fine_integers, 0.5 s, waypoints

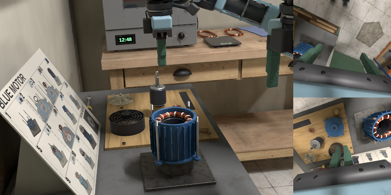R 548 -226 231, 0 0 -100, 25 97 0, 10. L 430 144 251, 0 0 -100, 0 100 0, 110. Base. Camera 837 624 479, -25 -90 -36, -95 29 -6
54822,-22607,23130,3939,31123,33,1012,43047,14390,25102,-2,31412,-18,11000,0,0,0

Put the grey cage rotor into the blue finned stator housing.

52109,-35616,19584,3307,31213,-44,1012,43017,14408,25107,-2,31417,-2,11000,-3,-2,0
